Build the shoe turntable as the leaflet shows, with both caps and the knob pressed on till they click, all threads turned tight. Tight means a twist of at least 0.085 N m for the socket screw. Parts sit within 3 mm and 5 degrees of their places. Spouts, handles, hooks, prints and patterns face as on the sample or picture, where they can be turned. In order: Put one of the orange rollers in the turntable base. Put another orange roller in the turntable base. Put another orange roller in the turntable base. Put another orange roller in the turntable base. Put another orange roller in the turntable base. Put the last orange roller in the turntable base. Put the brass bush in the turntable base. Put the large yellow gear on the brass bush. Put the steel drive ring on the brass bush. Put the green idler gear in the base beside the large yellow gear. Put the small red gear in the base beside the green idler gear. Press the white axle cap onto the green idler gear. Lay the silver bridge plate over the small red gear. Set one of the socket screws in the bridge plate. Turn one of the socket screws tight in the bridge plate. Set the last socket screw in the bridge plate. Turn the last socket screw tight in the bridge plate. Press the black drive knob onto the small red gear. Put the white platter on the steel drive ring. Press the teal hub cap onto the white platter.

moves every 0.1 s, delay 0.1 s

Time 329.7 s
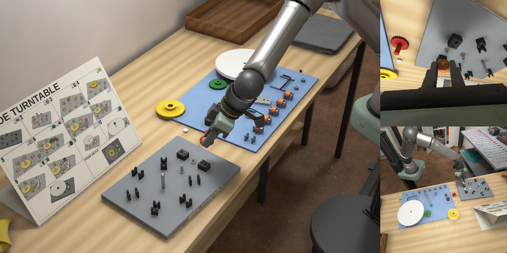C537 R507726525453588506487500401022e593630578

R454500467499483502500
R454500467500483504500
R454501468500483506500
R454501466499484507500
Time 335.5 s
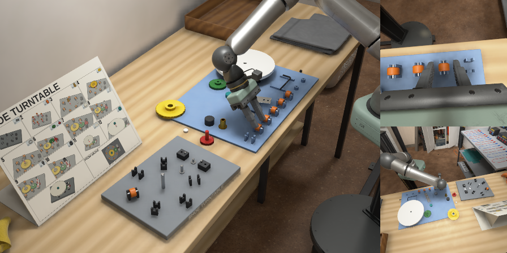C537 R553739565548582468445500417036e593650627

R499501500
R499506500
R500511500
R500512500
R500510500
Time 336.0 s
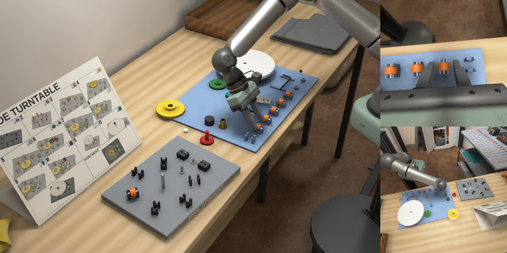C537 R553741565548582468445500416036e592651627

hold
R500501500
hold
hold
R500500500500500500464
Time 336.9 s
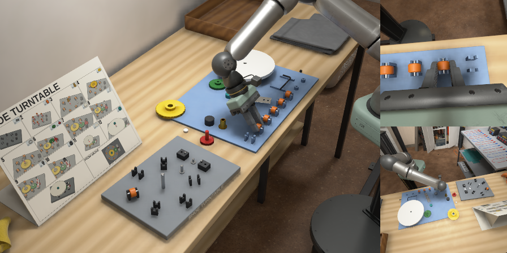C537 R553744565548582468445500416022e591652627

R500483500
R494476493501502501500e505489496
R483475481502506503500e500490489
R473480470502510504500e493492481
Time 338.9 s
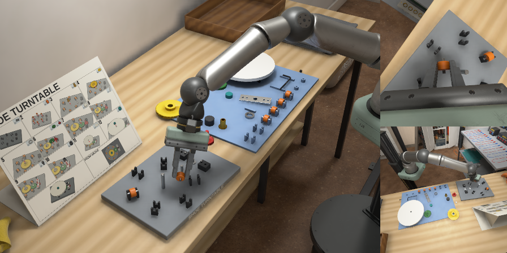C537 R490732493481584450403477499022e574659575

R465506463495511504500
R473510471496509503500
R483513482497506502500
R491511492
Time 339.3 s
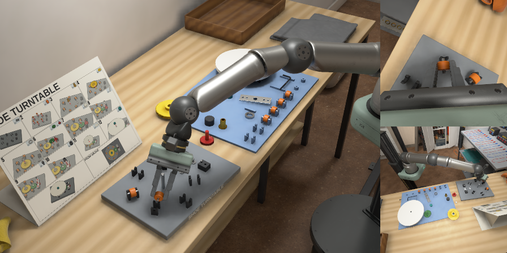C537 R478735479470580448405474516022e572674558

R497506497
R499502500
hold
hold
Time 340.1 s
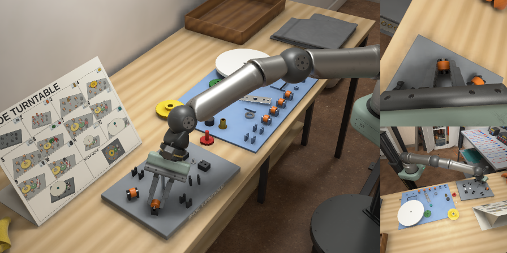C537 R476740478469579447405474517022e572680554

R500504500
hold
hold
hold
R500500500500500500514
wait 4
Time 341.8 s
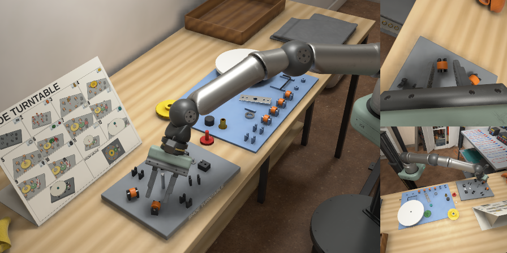C537 R478733480468580449405472515036e572675556

R533490538511493504500e514447538
R536499541512491504500e517454535
R537503542513490503500e520458527
R538504541514490503500e521462521
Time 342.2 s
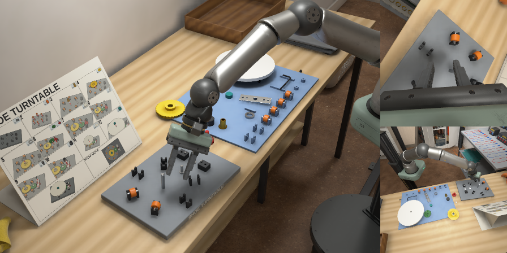C537 R492729497468585459407464499036e578652571

R537504541514489503500e523465517
R536504541514488503500e523469514
R535504540515488502500e523472511
R534503539515488502500e523474508
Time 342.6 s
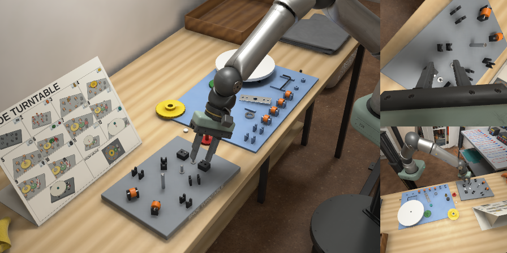C537 R508731515468591472411461476036e588636580

R534503538515489502500e524476507
R534503539515489501500e524478506
R534503539514488500500e524479504
R534502539514488500500e524480503
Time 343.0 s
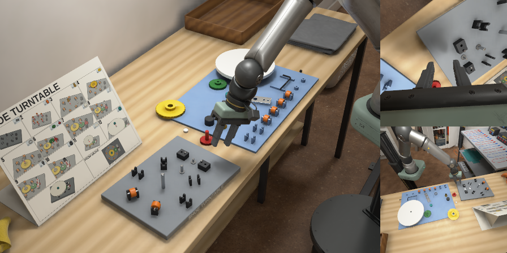C537 R522732533469594487419466453036e599625583

R534502540514488499500
R535503540514488499500
R536503541514488499500
R537502542514489498500
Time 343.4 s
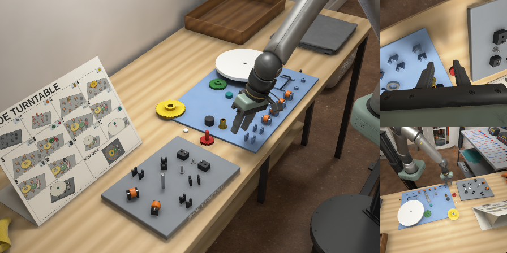C537 R537733551470595501430478432036e610616585

R536502542513490498500e525486502
R535503540512491498500e523489503
R534505538510492497500
R528508531508493497500
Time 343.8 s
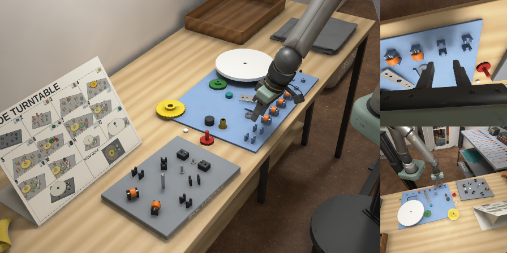C537 R553734569470594514441493420036e621610585

R518512521505496499500
R509511510
R503505503501500499500
hold
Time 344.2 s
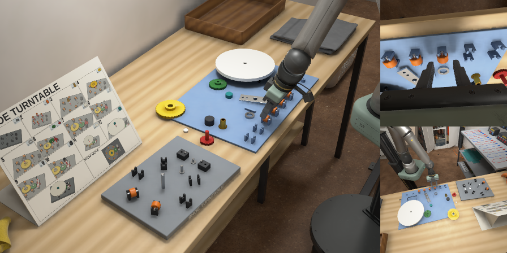C537 R560739578471594518445499417036e624608585

hold
R500500500
R500503500
R500509500
R500512500
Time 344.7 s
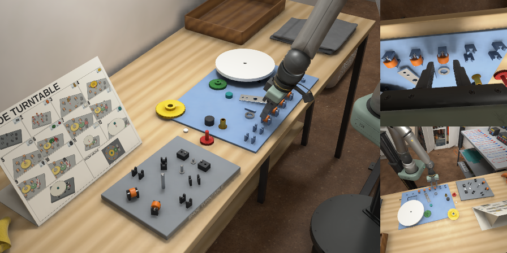C537 R560739578472594519445500417036e623609585

R500511500
R500508500
hold
hold
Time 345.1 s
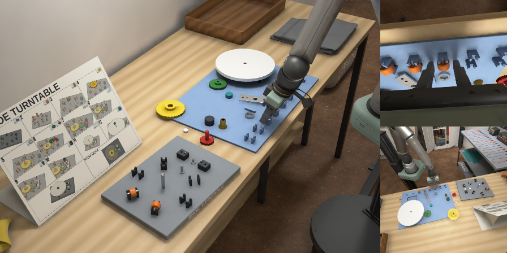C537 R560744578472594519445500417036e619611584

hold
R500500500500500500464
hold
hold
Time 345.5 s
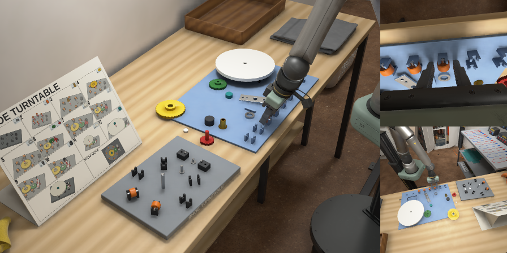C537 R560744578472594519445500417030e619611584

hold
R500493500
R500482500
R492476495499500501500
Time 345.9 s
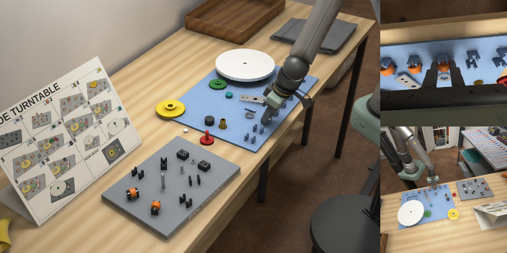C537 R560743578472594519445500417022e620610584

R478475486498500502500
R465481478497500502500
R458490474496499502500e479510504
R455497472496499503500e471514503
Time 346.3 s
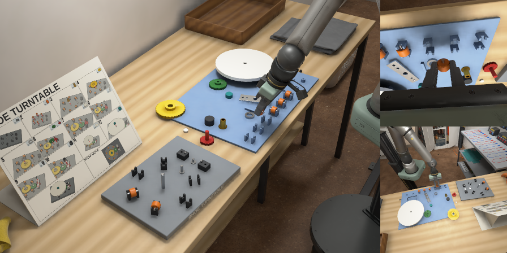C537 R551733572470594516445497417022e623609585

R454500471496500504500e469516501
R454500470495500504500
R454501471495500504500
R454500471495499504500
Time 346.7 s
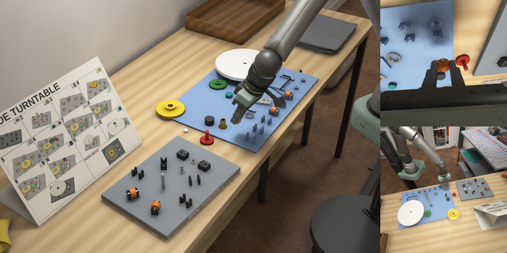C537 R531732559466593510445489417022e610616586

R454500471495499504500
R454500472494500504500e472524496
R454501471494500504500e472526496
R454501471495500504500e473528494
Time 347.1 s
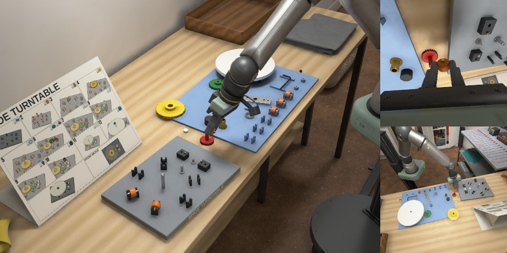C537 R511732545461592502447480418022e597626583

R454500470495499504500
R454500471495499504500
R454500471495500505500
R454500471495500504500
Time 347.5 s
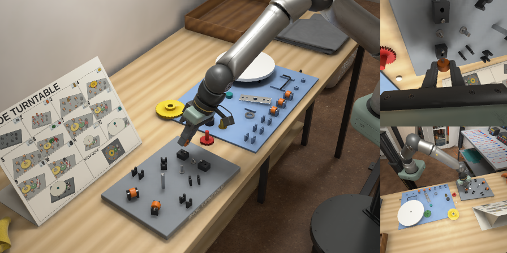C537 R491732532457590495448471420022e585639579

R454500471495499504500
R454502472496499504500e477549479
R457503472496500503500
R465507478497500502500
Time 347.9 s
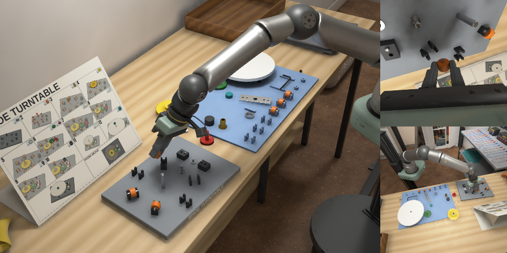C537 R472733519453587488450463422022e575658570

R477510485
R488509493500500502500
R496505497
R499500500
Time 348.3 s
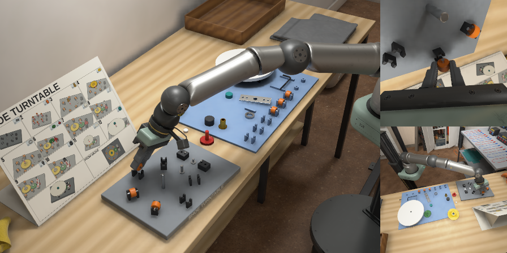C537 R461737512451586486451460423022e571677559

hold
hold
R500505500
R500510500
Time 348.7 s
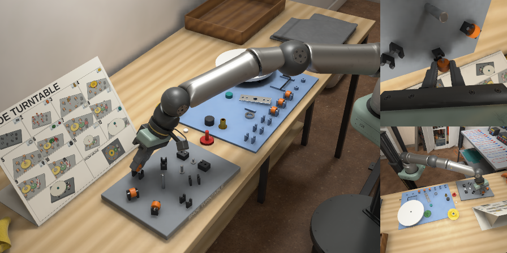C537 R461737512451586486451459423022e571677559

R500511499
R500507500
R500504500
hold
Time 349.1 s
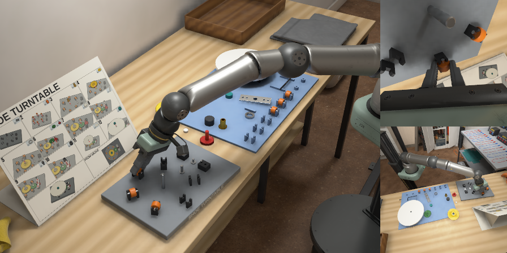C537 R461741512451586486451459423022e571678559

hold
hold
R500500500500500500514
hold
hold
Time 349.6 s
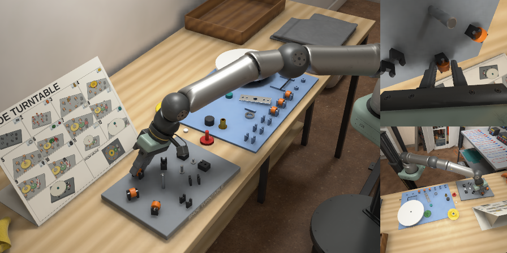C537 R461741512451586486451459423036e570679559

hold
R500493500
R500482500
R507474505500500499500
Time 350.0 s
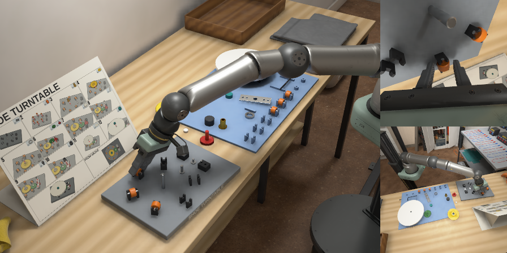C537 R461740512451586486451459423036e571678559

R520474513501500497500
R532479523501500496500
R541490528501499495500e516447541
R545499532502499494500e518455539
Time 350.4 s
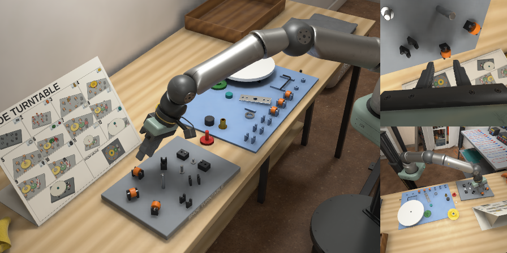C537 R468730517453588487450462422036e574661568

R546503532502499494500e520462533
R546504531502499493500e521466528
R546504531502500492500e521471526
R546504531502500492500
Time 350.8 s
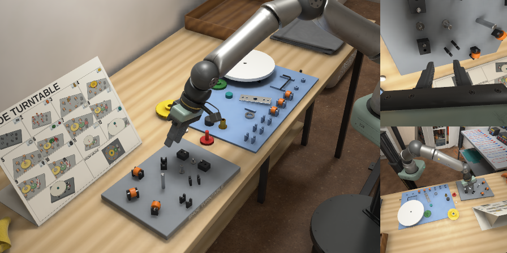C537 R488730532461591489448468421036e582643583

R546504531502499492500
R546503531502499492500
R546504531502499492500e523480521
R546504531502499492500e523482521
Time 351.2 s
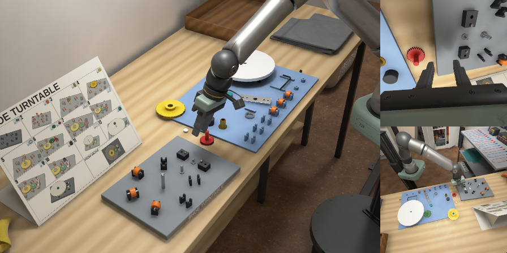C537 R508731546471595492446477419036e592632593

R546503532502499492500e524483519
R546503531502499493500e525484517
R546503531502499493500e525485516
R545503531502499492500
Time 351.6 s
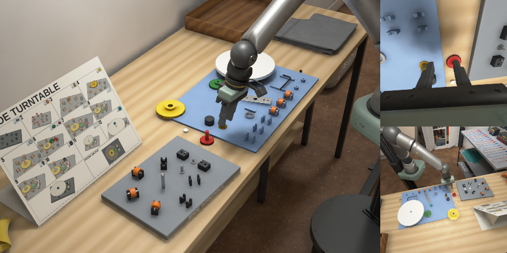C537 R528732560481598495445485418036e603624601

R545503531502499492500
R545503531501499493500
R545503531501500494500e528487510
R544504530502500494500e526489509
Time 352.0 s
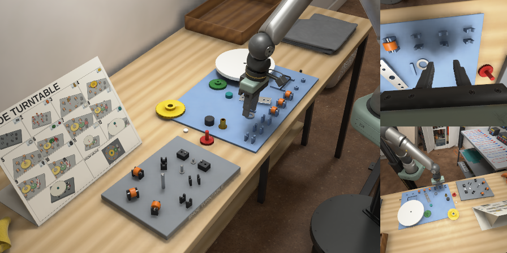C537 R548734574491600497445493417036e615617606

R542506528502499494500
R534509523501499496500
R522511515500500498500
R511510508
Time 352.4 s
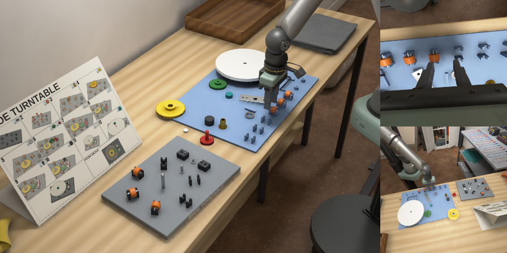C537 R565736587498600500445499416036e625613609

R504505503501500499500
hold
hold
hold
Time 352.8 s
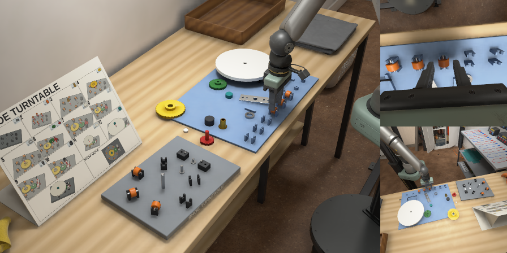C537 R568739589500600500445500416036e625613609

hold
R499506500
R499512500
R500513500
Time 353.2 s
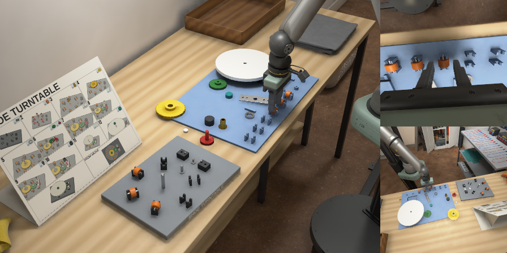C537 R568741589500600500445500417036e624613610

R501510500
R500505500
hold
hold
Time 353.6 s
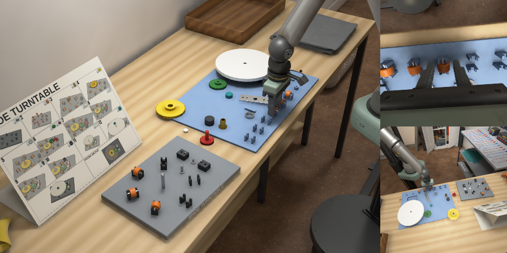C537 R568744589500600500445500416036e621615610

R500500500499500500464
hold
R500500500500500500500
hold
R500498500
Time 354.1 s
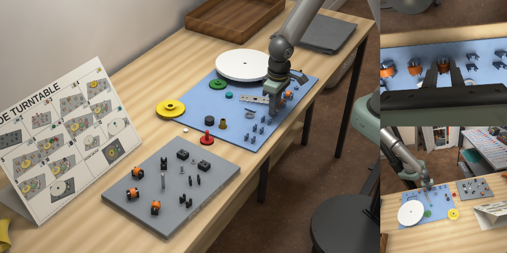C537 R568744589500600500445500416022e621615611

R500489500
R498479498e515492498
R490474487e510493495
R481476474499501501500e499497491
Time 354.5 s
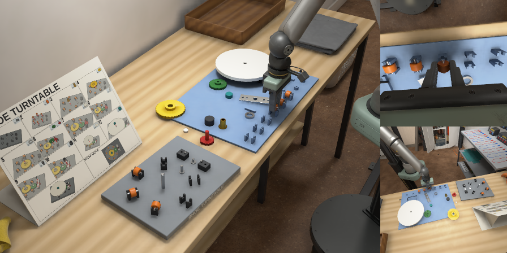C537 R568739588500600500445500416022e624613610

R474485464499502501500e486503490
R471494459499502501500e476509490
R468499457498502501500e471512489
R469500457498502502500e470513488
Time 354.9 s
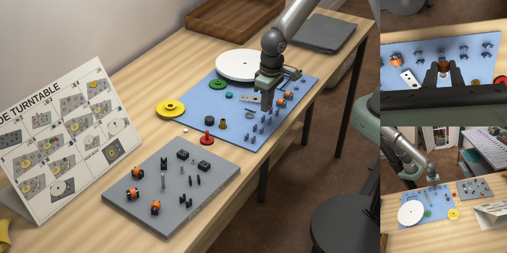C537 R558732574499600499443498418022e619614606

R469500457498503502500e471514487
R469500457498503502500e472515484
R469501458498502502500e472516482
R469501457498502502500e473517481
